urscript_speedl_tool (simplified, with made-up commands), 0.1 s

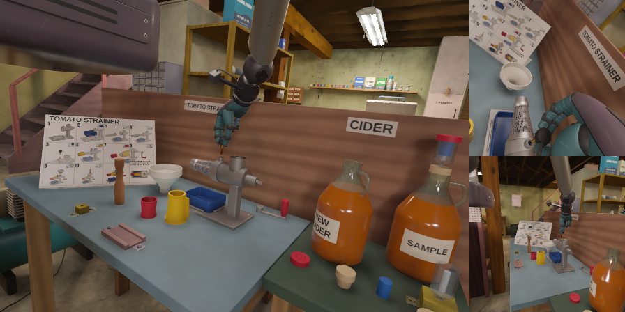R -23 116 749, -5 100 -1, -44 -1 90, 18, tips 15 29 124, 24 62 126, 7 62 125, -10 43 56, -22 42 51. Camera 1110, 2 21 98, 100 -9 0

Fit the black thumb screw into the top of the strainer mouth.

speedl(in_tool([0.004, 0.002, 0.039, 0.04, -0.02, 0.00]), a=5)
rq_move(246)
set_thumb([-0.012, -0.001, 0.001])
set_index([0.000, 0.000, 0.000])
set_middle([0.000, 0.000, 0.000])
set_ring([0.000, 0.000, 0.000])
set_little([0.000, 0.000, 0.000])
